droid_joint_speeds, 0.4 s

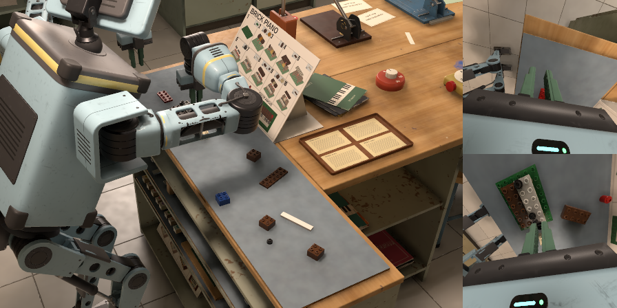R joints 114 15 -81 101 85 -95 10, 456 6 897, 1 6 -100, 97 -26 -1, 8. L joints 123 70 -91 121 92 -91 -46, 429 333 895, 0 0 -100, 99 -13 0, 18. Torso joints 361. Base. Camera -414 -1357 1993, 46 62 -63, 80 -60 0

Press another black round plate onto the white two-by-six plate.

[-0.06, -0.30, -0.02, -0.25, -0.11, 0.12, -0.25, 1.00, 0.00, 0.00, 0.00, 0.00, 0.00, 0.00, 0.00, 0.84, 0.000, 0.000, 0.000, 0.000]
